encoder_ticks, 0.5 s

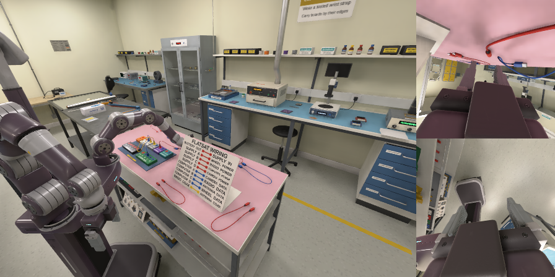R joints 19 -7 20 123 0 45 -19, 310 -273 217, 0 0 -100, 0 -100 0, 94. L joints 40 47 36 66 -74 -39 -142, 584 449 52, 81 -12 -58, 14 99 -1, 42. Torso joints 740. Base. Camera 676 -645 773, -2 88 -47, 100 1 -3
2262,1965,2273,3445,2048,2558,1834,94,2501,2583,2455,2802,1202,1604,434,42,740,0,0,2048

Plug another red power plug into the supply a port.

2262,1966,2275,3445,2048,2554,1834,94,2464,2569,2495,2798,1377,1655,351,24,742,0,0,2048
